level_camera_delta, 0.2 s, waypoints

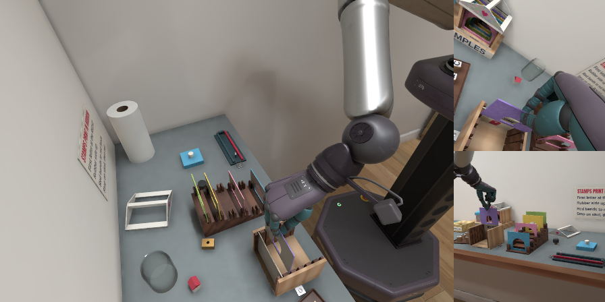R 77 447 239, -9 100 0, -97 -9 -23, 0, tips 15 41 124, 17 53 125, 7 45 63, -10 43 56, -22 42 51. Base. Camera 628, -5 68 73, 100 7 0

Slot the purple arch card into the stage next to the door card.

R500505500501501500500t503510497i502489496m500500500r500499500l500500500 B500500500
